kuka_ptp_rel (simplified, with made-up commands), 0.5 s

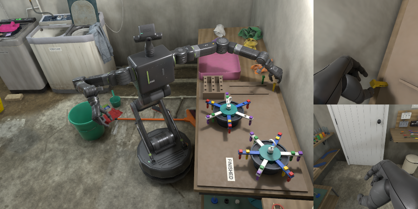R joints 109 127 -85 136 87 -58 66, 301 -435 271, 44 48 -76, 75 -66 1, 23, tips 14 20 124, 15 74 125, 7 43 74, -10 41 66, -21 40 60. L joints 84 84 -89 56 78 -45 -2, 405 790 115, -12 27 -95, -91 -41 0, 17, tips 15 -24 124, 15 -70 126, 7 -43 74, -10 -40 66, -21 -40 59. Torso joints 291. Base. Camera 1473 -544 1352, -71 26 -66, 43 89 -12

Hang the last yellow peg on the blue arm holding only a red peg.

R: GRIP(23.7)
L: PTP_REL {A1 -2.94, A2 -1.07, A3 -1.03, A4 -2.31, A5 1.75, A6 3.34, A7 0.63}
L: GRIP(16.9)
